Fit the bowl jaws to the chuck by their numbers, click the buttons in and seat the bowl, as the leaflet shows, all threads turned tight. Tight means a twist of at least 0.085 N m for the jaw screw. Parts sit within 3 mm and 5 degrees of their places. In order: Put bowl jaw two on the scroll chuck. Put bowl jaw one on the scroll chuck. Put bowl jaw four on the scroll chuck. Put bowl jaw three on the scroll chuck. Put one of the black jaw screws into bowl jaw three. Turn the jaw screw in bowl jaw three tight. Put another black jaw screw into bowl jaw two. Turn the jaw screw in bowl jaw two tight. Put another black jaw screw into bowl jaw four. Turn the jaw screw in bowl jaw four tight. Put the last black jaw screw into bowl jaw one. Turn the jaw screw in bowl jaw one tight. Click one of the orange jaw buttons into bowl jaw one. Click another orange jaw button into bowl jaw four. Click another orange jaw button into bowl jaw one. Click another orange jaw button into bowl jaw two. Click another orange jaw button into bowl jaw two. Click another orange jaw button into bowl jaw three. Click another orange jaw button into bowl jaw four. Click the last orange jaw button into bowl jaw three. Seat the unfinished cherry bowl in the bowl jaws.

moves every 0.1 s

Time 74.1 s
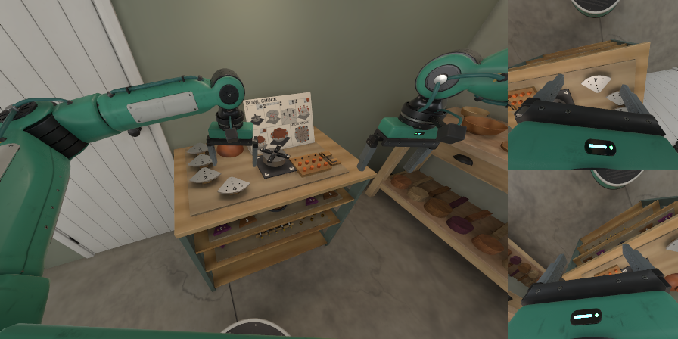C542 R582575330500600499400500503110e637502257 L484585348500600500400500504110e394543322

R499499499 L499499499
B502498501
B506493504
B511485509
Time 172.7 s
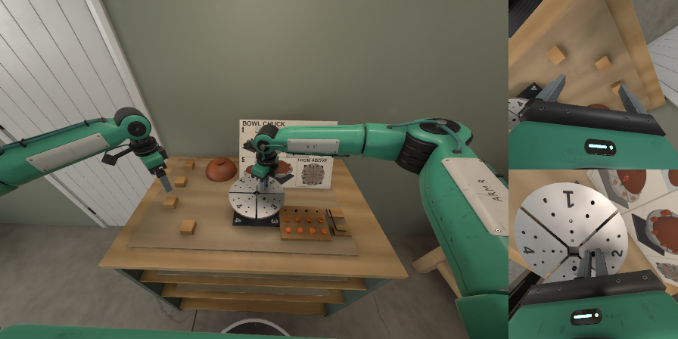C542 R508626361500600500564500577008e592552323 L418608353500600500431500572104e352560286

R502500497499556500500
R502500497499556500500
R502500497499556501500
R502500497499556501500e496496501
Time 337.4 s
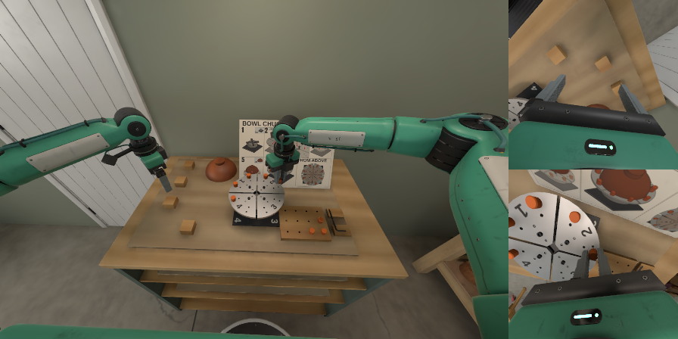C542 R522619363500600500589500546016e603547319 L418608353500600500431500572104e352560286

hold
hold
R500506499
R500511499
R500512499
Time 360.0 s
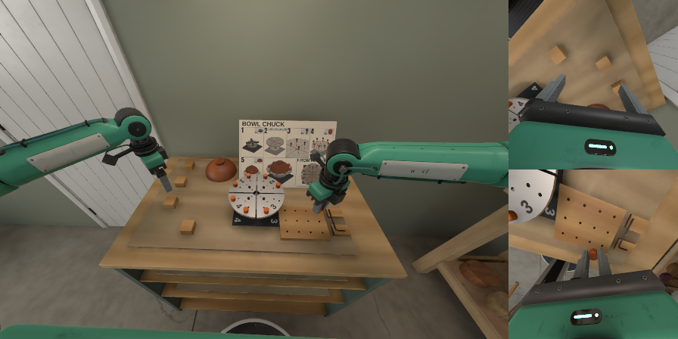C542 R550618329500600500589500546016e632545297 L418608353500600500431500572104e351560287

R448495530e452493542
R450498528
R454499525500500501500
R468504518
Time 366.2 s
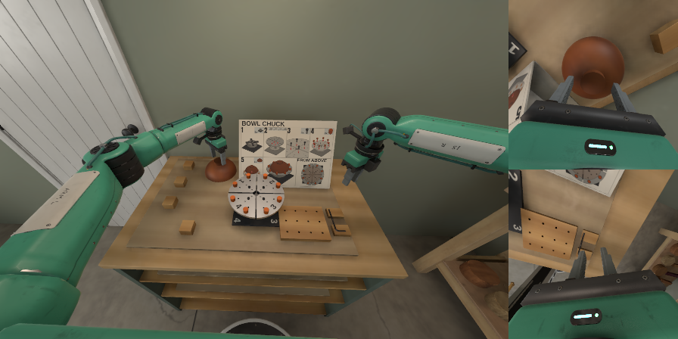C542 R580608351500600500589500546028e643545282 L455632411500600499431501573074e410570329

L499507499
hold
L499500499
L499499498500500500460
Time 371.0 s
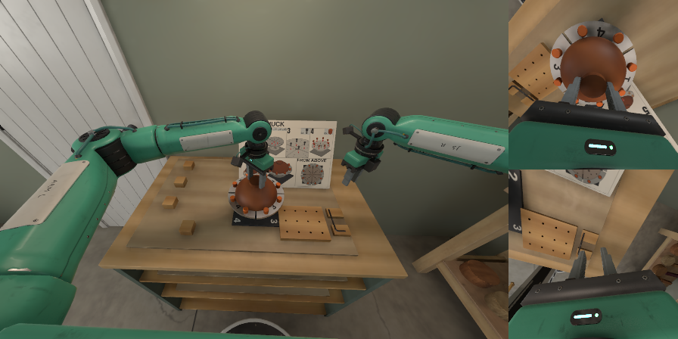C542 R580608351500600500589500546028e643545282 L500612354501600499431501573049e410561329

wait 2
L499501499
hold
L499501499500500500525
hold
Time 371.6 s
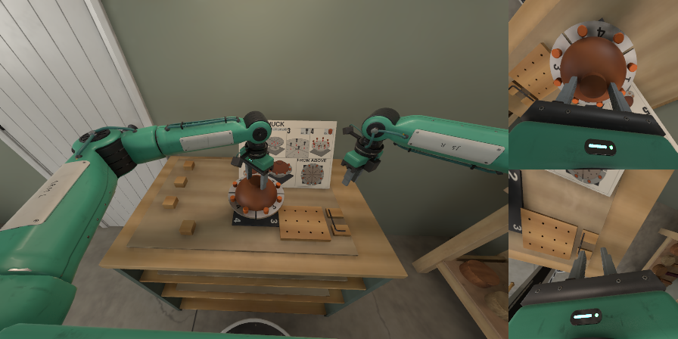C542 R580608351500600500589500546028e643545283 L500612355501600499431501573072e410561329

hold
hold
L499497498
L499488499
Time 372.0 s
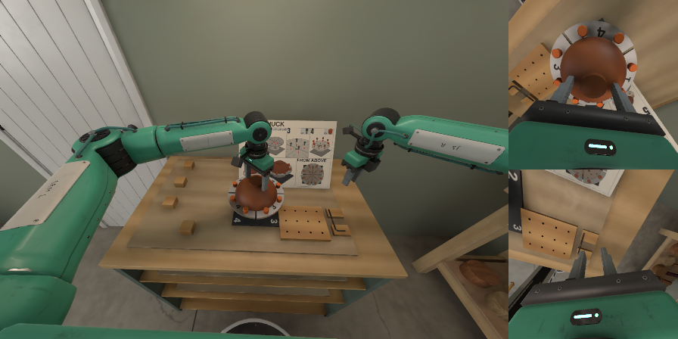C542 R580608351500600500589500546028e643545282 L501612354500600499431501573074e410561329

L497477498
L488468491
L477466482
L465472473
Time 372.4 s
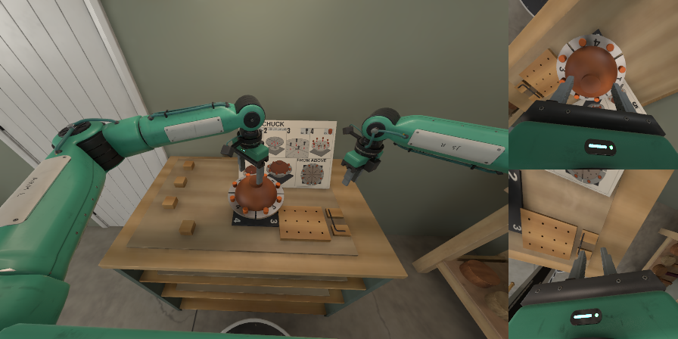C542 R580608351500600500589500546028e643545282 L494599349501600500431501573074e405556328

L457482466e459493484
L455488465e455494480
L457489467
L465491473
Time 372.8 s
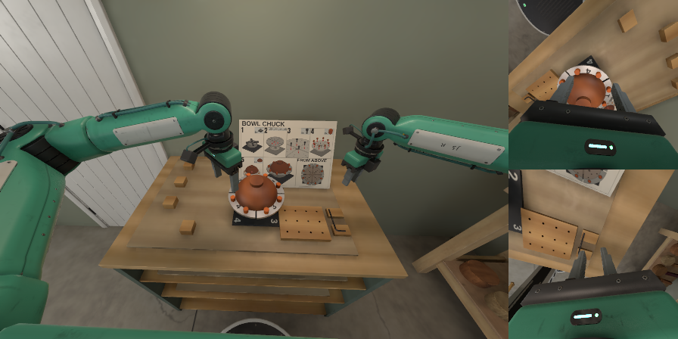C542 R580608351500600500589500546028e644545283 L476593336501600500431501573074e386553320

L477494481
L488497490
hold
hold
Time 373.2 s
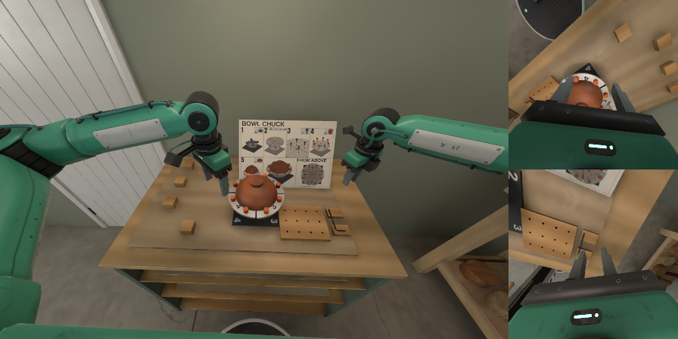C542 R580608351500600500589500546028e643545283 L471592333501600500431501573074e380552316

hold
hold
hold
hold
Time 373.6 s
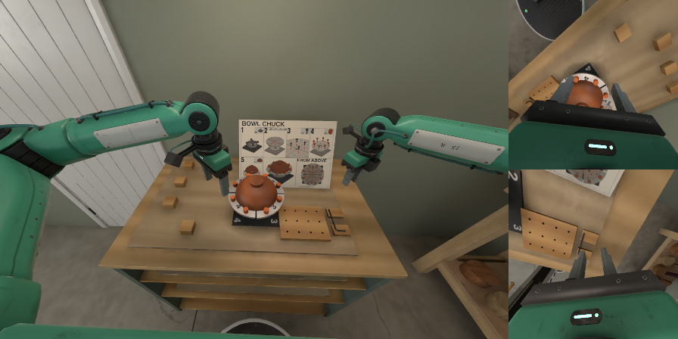C542 R580608351500600500589500546028e643545283 L472592333500600499431501573074e380552316

hold
hold
hold
hold
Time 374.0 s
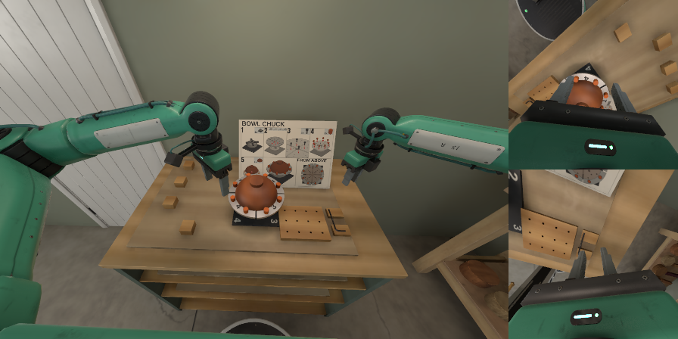C542 R580608351500600500589500546028e643545283 L472592333500600499431501573074e380552316

done
